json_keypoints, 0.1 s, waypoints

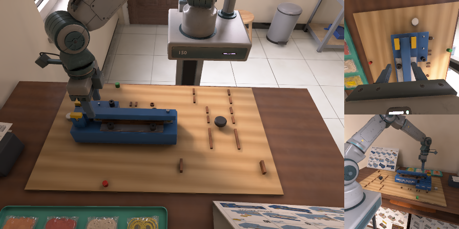R 553 -336 163, 0 -1 -100, -100 1 0, 56. Base. Camera 978 -125 646, -63 2 -77, 0 100 3
{"arm": {"points": [552.8, -335.8, 283.4, 591.0, -336.9, 163.5, 515.1, -336.0, 163.4]}, "base": [0.0, 0.0, 0.000]}

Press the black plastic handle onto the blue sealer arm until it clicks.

{"arm": {"points": [545.0, -272.3, 285.0, 583.4, -273.7, 165.2, 507.4, -272.8, 164.9]}, "base": [0.0, 0.0, 0.001]}
